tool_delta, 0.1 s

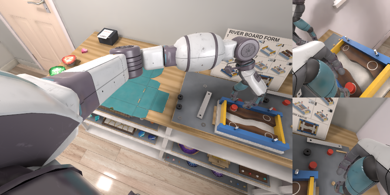R 679 530 289, 0 100 0, 74 0 67, 17, tips 21 39 154, 30 76 155, 5 76 154. L 442 553 380, 0 100 -1, -77 1 63, 36, tips 21 -29 153, 30 -86 154, 6 -85 155. Base. Camera 675, 0 81 59, 100 0 0

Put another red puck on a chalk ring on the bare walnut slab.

R500500501500500500501t500500500i500500500m500501500 L481497490499501491499t500499500i500501500m500500500 B500500500
